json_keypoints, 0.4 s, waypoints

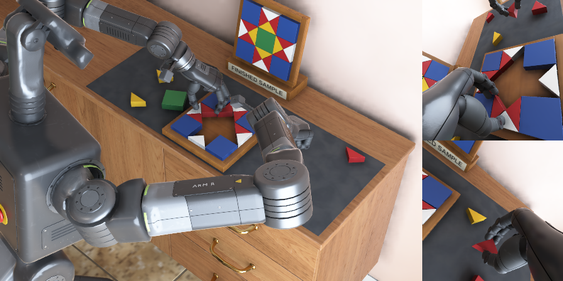R 591 -169 61, 0 0 -100, 99 15 0, 18, tips 15 29 124, 24 61 126, 6 62 125, -10 41 59, -21 40 54. L 554 87 43, 0 0 -100, -70 71 0, 39, tips 15 -19 124, 24 -73 126, 6 -74 125, -10 -42 58, -22 -41 53. Camera -265 -959 1292, 43 54 -72, 78 -63 0
{"right": {"points": [591.2, -169.7, 180.8, 572.8, -172.4, 60.8, 610.1, -166.6, 60.9], "thumb": [15.0, 28.6, 124.0], "index": [23.7, 60.9, 125.8], "middle": [6.0, 61.8, 125.2], "ring": [-9.6, 40.6, 59.2], "little": [-21.3, 40.1, 53.8]}, "left": {"points": [554.1, 87.3, 163.0, 533.0, 108.2, 43.0, 574.5, 65.9, 43.0], "thumb": [14.7, -19.0, 124.1], "index": [23.6, -72.6, 125.6], "middle": [5.6, -73.9, 125.3], "ring": [-10.0, -41.9, 58.4], "little": [-21.6, -40.6, 53.1]}}

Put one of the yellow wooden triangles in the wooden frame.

{"right": {"points": [564.9, -85.1, 192.0, 553.7, -86.8, 72.0, 576.1, -83.1, 72.1], "thumb": [15.9, 35.5, 122.3], "index": [23.1, 57.2, 124.1], "middle": [6.0, 58.5, 124.1], "ring": [-9.6, 41.4, 58.4], "little": [-21.2, 40.8, 52.9]}, "left": {"points": [569.2, 106.4, 189.4, 546.7, 123.6, 69.5, 590.4, 88.9, 69.3], "thumb": [14.7, -21.7, 124.1], "index": [23.6, -71.7, 125.6], "middle": [6.2, -73.8, 125.3], "ring": [-10.0, -40.0, 65.8], "little": [-21.1, -39.2, 59.4]}}
